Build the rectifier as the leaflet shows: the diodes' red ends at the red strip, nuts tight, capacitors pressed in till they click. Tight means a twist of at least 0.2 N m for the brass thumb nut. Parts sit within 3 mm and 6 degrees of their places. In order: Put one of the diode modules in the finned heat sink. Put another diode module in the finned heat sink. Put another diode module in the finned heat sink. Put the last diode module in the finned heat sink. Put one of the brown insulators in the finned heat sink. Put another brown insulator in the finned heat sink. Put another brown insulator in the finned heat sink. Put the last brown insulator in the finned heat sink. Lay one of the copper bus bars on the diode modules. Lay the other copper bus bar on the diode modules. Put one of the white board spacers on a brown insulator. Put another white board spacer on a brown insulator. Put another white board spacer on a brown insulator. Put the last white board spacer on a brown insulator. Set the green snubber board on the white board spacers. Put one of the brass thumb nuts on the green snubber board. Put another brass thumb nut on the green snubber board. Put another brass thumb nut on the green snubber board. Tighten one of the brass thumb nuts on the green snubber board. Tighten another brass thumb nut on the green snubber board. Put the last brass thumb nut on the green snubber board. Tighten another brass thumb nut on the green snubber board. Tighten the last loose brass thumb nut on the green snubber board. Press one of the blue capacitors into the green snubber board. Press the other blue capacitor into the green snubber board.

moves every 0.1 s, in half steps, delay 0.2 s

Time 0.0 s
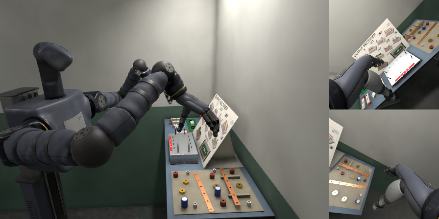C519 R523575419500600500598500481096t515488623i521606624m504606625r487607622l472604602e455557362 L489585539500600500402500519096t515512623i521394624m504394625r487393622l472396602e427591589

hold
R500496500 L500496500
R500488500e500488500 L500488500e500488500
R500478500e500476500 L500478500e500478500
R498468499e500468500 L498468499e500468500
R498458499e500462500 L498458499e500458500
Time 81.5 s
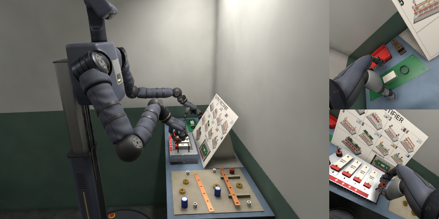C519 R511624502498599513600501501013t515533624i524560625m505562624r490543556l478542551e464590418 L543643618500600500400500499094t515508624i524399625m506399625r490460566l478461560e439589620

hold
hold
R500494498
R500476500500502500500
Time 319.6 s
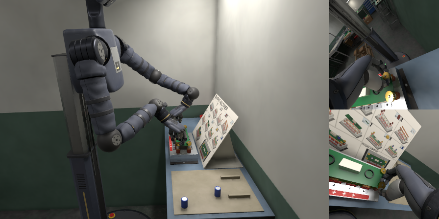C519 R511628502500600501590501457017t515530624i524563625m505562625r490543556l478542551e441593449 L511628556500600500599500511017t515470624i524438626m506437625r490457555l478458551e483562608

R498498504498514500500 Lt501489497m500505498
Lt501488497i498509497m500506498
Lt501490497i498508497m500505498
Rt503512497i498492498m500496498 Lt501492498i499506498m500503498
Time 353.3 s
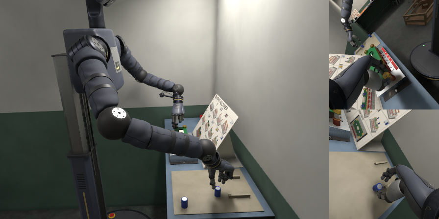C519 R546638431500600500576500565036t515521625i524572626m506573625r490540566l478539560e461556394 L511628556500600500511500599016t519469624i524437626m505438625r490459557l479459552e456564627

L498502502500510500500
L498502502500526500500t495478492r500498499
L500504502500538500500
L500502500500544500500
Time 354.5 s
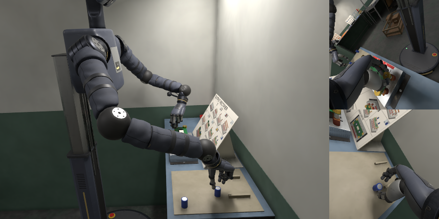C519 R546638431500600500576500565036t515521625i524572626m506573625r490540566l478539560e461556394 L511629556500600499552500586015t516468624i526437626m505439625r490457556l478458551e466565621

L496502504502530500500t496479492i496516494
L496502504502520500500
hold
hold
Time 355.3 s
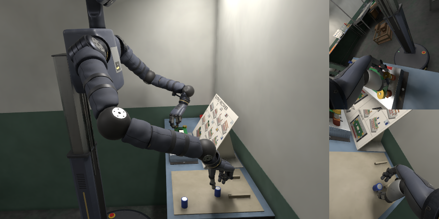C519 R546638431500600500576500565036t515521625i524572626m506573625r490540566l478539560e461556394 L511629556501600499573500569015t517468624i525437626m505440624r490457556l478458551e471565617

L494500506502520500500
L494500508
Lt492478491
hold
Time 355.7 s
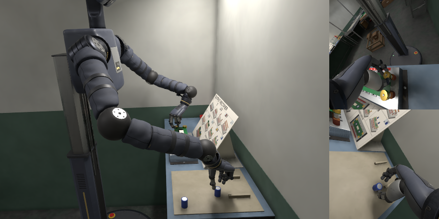C519 R546639431500600500576500565036t515521625i524572626m506573625r490540566l478539560e461556394 L511629555500600499585500553015t518469624i524436626m505441624r490457556l478458551e475565614

L494502508502506500500
L494502508502516500500
L494502508502528500500t491478491
L496502508502534500500
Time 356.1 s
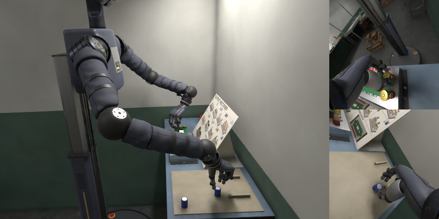C519 R546639431500600500576500565036t515521625i524572626m506573625r490540566l478539560e461556394 L511629555501600499586500551015t517469624i524436626m505441624r490457556l478458551e476564613

L496500508502532502500
L496500508502520502500
Lt504482494i497521492m501505498
Lt512490498i498516495m500507497
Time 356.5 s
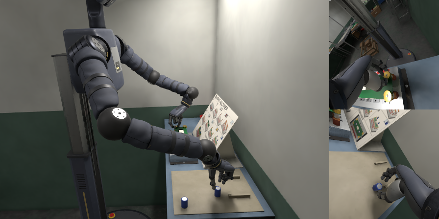C519 R546639431500600500576500565036t515521625i524572626m506573625r490540566l478539560e461556394 L511629555500600499594500533011t507465622i524436626m505442624r490457556l478458551e479564610

hold
hold
L503502512502496498500t511498501i497509497m500502499r500501502l500501501
L503502514502484498500t508511504i499499499m500494501r500501504l501502505
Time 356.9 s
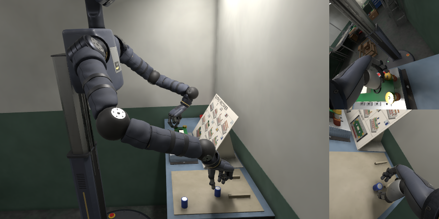C519 R546638431500600500576500565036t515521625i524572626m506573625r490540566l478539560e461556394 L510628554499600499596501530000t505454619i525440626m506444623r490457556l478458551e479564610

L503500514502448500500t507520506i500492500m500488502r500504507
L503498514502410500500t507523506i500490500m500489502r500502507l501501506
L501500512502392500500t510524505m500493501r500501505l500501504
L500502508500392500500t512519503i499497500r500499503
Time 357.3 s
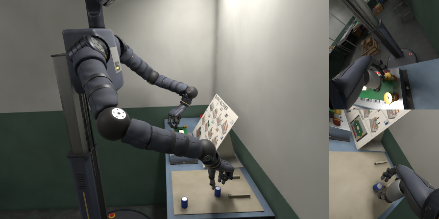C519 R546639431500600500576500565036t515521625i524572626m506573625r490540566l478539560e461556394 L510628555500600499589500546005t505457620i524438625m506438624r490459560l479460555e476565613

L502498500498410498500t506506501r500500502
R498500496 L500496496498432498500t500497500r500500501l500500501
L500498496500462500500t497494499
hold
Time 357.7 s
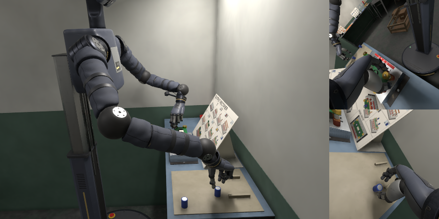C519 R546638432500600500576500565036t515521625i524572626m506573625r490540566l478539560e461556394 L511628557500600500528500596036t518481625i524430626m506431625r490460566l479461559e458565626

hold
hold
L500502502500496500500t500497500i500505500m500504500
L498502500500492498500t500496500i500506500m500505500
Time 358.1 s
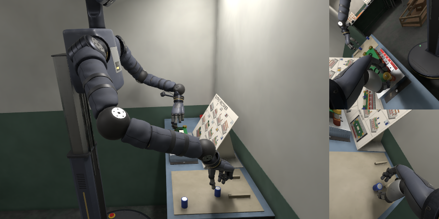C519 R546638431500600500576500565036t515521625i524572626m506573625r490540566l478539560e461556394 L511628556500600500517500598031t515476624i523430626m506431625r490460566l478461560e457564626

R500500500 L498502500500490498500t500496500i500506500m500505500e494494508
L500500500500490500500t500496500i500507500m500500499
L502500502500490500500t500496500i500502499
L500500504500490500500t500496500i500501499m500499500
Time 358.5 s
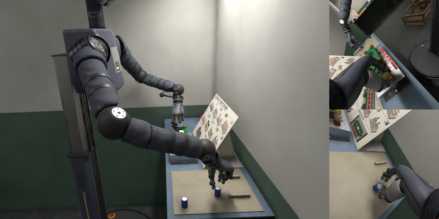C519 R546638431500600500576500565036t515521625i524572626m506573625r490540566l478539560e461556394 L510628556501600500512500599023t515473624i524435626m506434626r490460566l478461560e456564627

L500500502500490500500t500497499i499506498m500502499
R500498502 Lt501489497i498512497m500508498r500500498l501499498
L500502500500516500500t502485495i498514497m500510497r500500497
L502502502500540500500t502484494i498513496m500509497r500500497l501500497
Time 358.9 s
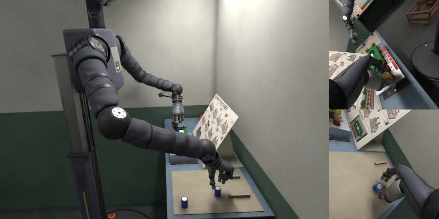C519 R546638432500600500576500565036t515521625i524572626m506573625r490540566l478539560e461556394 L510628556500600500504500600019t515469624i524436626m506434625r490460566l478461560e455564628

L502502502500550500500t502481493i498514495m500509496r500500497l500500497
L500502502500546500500t501479492i497515495m500510496r500500497
L500502502500530500500t499479492i497516494r500500497l500500498
Lt497479492r500500497l501499498
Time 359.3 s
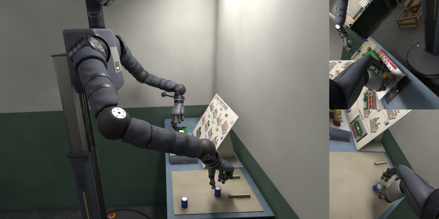C519 R546638432500600500576500565036t515521625i524572626m506573625r490540566l478539560e461556394 L511628556501600500528500596016t518468624i525438626m506436624r490460563l479461556e460564625

Ll501499498
R500500500 L500502502500500502500r500499497l500499498
hold
L500502502500502500500
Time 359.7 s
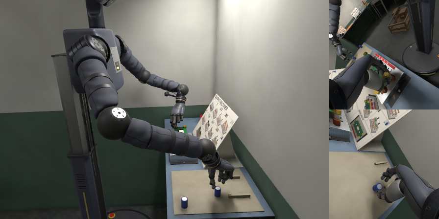C519 R546638431500600500576500565036t515521625i524572626m506573625r490540566l478539560e461556394 L511628556501600500540500592015t519467623i524438626m506437624r490460559l479459553e462564623

L500502502500512500500t495480492r499499499l500499498
L500502502500522500500
L500502502500528500500
L500504502500526500500t494480493r500499499
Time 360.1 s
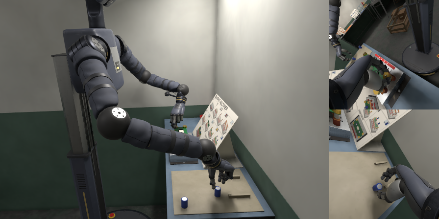C519 R546638431500600500576500565036t515521625i524572626m506573625r490540566l478539560e461556394 L511628556501600500543500590015t519467623i525438626m506437624r490459557l478459552e463565623

L500504502500516500500
Lt492480492r500499499
hold
hold
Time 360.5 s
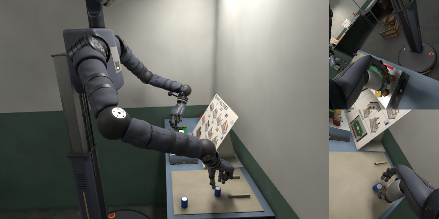C519 R546638431500600500576500565036t515521625i524572626m506573625r490540566l478539560e461556394 L510628556501600499557500582014t520467623i525438626m506438624r490458556l478458551e466565621

L502502502500498502500t495490497i498507498m500504499
L502500502500490502500t500501500i500499500m500501500
L502498500502468500500t500502500i500498500m500499500
L502496500502446498500t500503500i500498500m500497500
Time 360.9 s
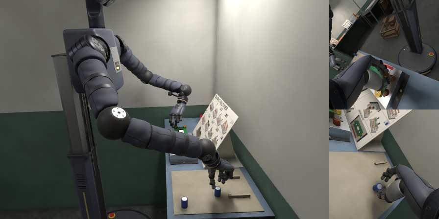C519 R546638431500600500576500565036t515521625i524572626m506573625r490540566l478539560e461556394 L510628556500600499554501584015t520468623i525437626m506437624r490457556l478458550e466565621

L500498502500436498500t500504500i500497500m500497500
L498498502498440500500t499504501i499494500m500495500r500501502l500501501
L498498500498462500500t497504500i499494499m500495500r500502506l501502505
Lt496503500i499497499m501497500r500501505l500501504
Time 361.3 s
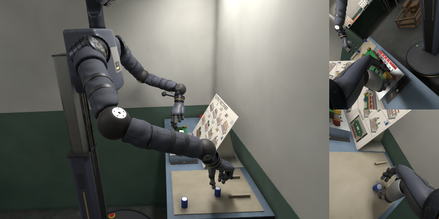C519 R546638432500600500576500565036t515521625i524572626m506573625r490540566l478539560e461556394 L511628556500600500519500598023t520471623i525434626m506433625r490457556l478458551e459564626

Lm501500501r500501503l501502504
Li500501500r500500502l500501504
Lt499498500i500503500m500503500r500501505l501501505
L498504500500496500500t499497501i500504500m500505500
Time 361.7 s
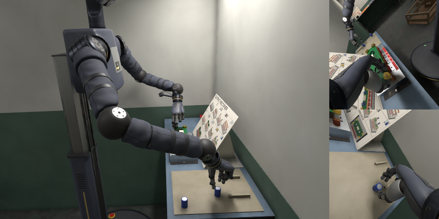C519 R546638431500600500576500565036t515521625i524572626m506573625r490540566l478539560e461556394 L511627556501600500508500600030t516475624i524430625m507430625r490459561l479461556e455564628

L498506498500492500500i500504500m500505500
L500504498500492500500t499497500i500504500m500505500
L500502500502492500500t500496500i500504500m500499500
L500500500502490500500t500496500i500504500
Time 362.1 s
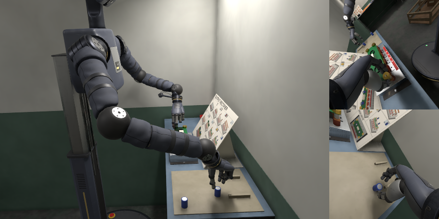C519 R546638431500600500576500565036t515521625i524572626m506573625r490540566l478539560e461556394 L510628556500600500503500600022t515472624i524435625m507435626r490460566l479461560e454564628

L500500502500490500500t501494498i499502499m499505498l500500499
L500500502498490500500t502482494i498508497m499511496r500500498l500500498
Lr500500497l501500497
L500500500500514500500t503481493i498510497m500510496r500500497
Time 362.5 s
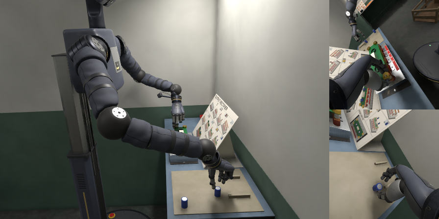C519 R546638431500600500576500565036t515521625i524572626m506573625r490540566l478539560e461556394 L510628556500600500496500600018t515469624i524436625m506436625r490460565l479461559e453564629

L500502500500536500500t504478491i498512496m500512495r500500497l501499497
L500502500500544500500t503476491i498513496m500513495r500500497
L500502500500542500500t501477491r500500497l500500498
L498502500500526500500t499475490i498514495r500500497l500500498
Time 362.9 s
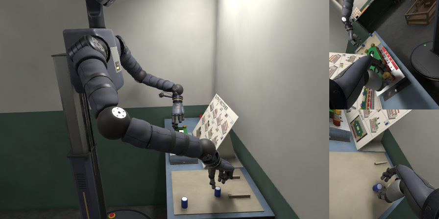C519 R546638431500600500576500565036t515521625i524572626m506573625r490540566l478539560e461556394 L511628556501600500513500599016t517468623i524436625m506437625r490460562l479461556e455564627

Lt498472488i498517494m500513494l500500498
Lt497468485i497519493m500515493r500499497l500499498
Lt497467484l500499498
R500500502 L496502502502502502500
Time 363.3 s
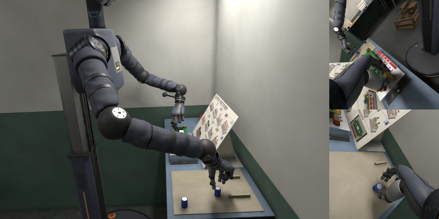C519 R546638431500600500576500565036t515521625i524572626m506573625r490540566l478539560e461556394 L511628556501600500528500596015t520468623i524436625m506438625r490460559l479460553e460564625

L496502502502512502500r500499499l500499499
R498498500 L496502500500522502500
R498498500 L494502500500526500500t495469485i498520492m500516492r499498499l500499499
L494502502500524500500
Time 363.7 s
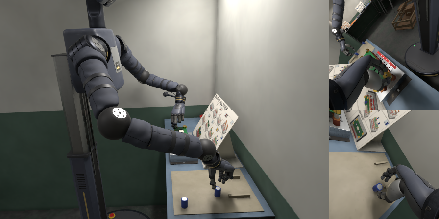C519 R546638432500600500576500565036t515521625i524572626m506573625r490540566l478539560e461556394 L511628556501600500535500594015t521466623i523435625m505438625r490459557l478459551e462565624

L494502502502516502500
Lt491469485
hold
hold
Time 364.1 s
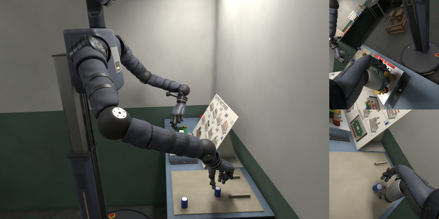C519 R546638431500600500576500565036t515521625i524572626m506573625r490540566l478539560e461556394 L511628556501600500545499589014t522466623i525436625m505439625r490458556l478458551e464565622

Lt495484495i498510497m501508497
L492500502t501500500i500501500m500501500
Lt500501500i500499500m500498500
L494500504t499502500i500497500m500496500
Lt499502500i500496500m500496500
L500496500t498505500i500496500m500495500r500501502l500501501
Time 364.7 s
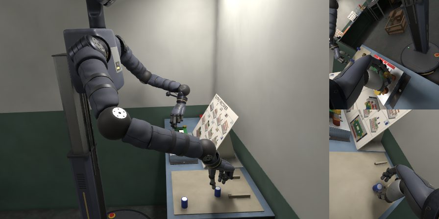C519 R546638432500600500576500565036t515521625i524572626m506573625r490540566l478539560e461556394 L511628556500600500546499589018t523469624i525435625m505437625r490458556l478458551e464565622

L502484500500498500500t496505501m501495500r501503503l501503503
L506472500500494500500t495504501i499499500m501497500r500502506l500501504
R500500498 L518474499500484500500t495502500m501499500r500501504l500501503
L530482499500472500500t497501500r500500503l500499504
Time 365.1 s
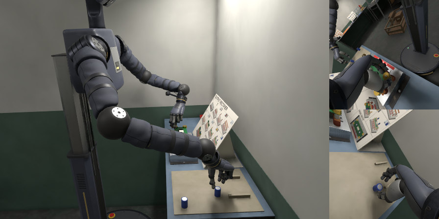C519 R546638432500600500576500565036t515521625i524572626m506573625r490540566l478539560e461556394 L511627556500600500545500589027t521473624i525431625m505432625r490459558l478460552e464564623

L538490500500462500500t498501500r500500502l501501504
L540494502500458500500r500500502l501501504
L538498502498462498500r500500502
L532500501500468498500r500500502e498498504
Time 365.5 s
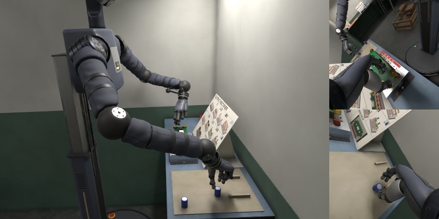C519 R546638431500600500576500565036t515521625i524572626m506573625r490540566l478539560e461556394 L517623556500600501527499596030t516475624i524431625m506431625r490460562l478460557e464563624

L520504499500478500500r500500502e502498502
L512506501500488500500
L506506500500494500500
L504504500500496498500
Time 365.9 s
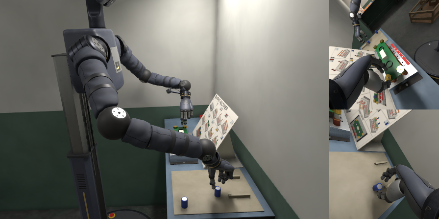C519 R546638431500600500576500565036t515521625i524572626m506573625r490540566l478539560e461556394 L523623556500600500503500600030t515476624i524431625m506431625r490460565l479461560e463563624

hold
hold
hold
L498510498t500496500i500504500m500505500
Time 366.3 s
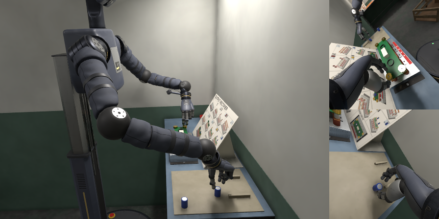C519 R546638431500600500576500565036t515521625i524572626m506573625r490540566l478539560e461556394 L525624556501600500499500600030t515476624i524431625m506431625r490460566l479461560e463564624

L498520498
L500524500t500496500i500504500m500505500
L500520500t499496500i500504500m500505500
L500510500500496500500t499496500i500504500m500505500
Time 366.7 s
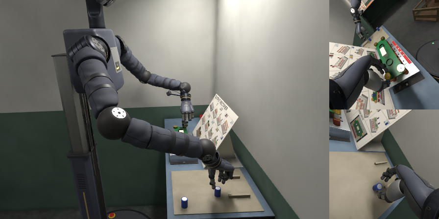C519 R546638431500600500576500565036t515521625i524572626m506573625r490540566l478539560e461556394 L524626556501600500500500600023t516472624i524434625m506435625r490460566l479461560e463565623

L500504502500492500500t500501500i500499500m501500500
L500502502500490500500t502486496i499506498m500506497r500499499l500500499
R500500502 Lt504472489i498513495m499513493r500500497l501500497
L498502502500512500500t505463483i497518493m499518491
